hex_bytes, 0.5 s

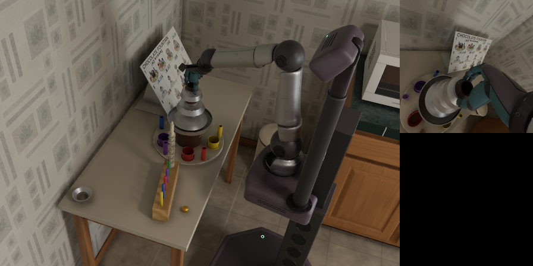R 38 1084 1487, -1 100 0, -39 -1 92, 52, tips 15 11 125, 24 78 126, 6 78 126, -10 43 56, -22 42 51. Base. Camera 1398, 4 67 74, 100 -7 0

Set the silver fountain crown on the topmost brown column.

80080080080080080040B7F679580180289A80180C8918038057F183C8007EC83A800800800
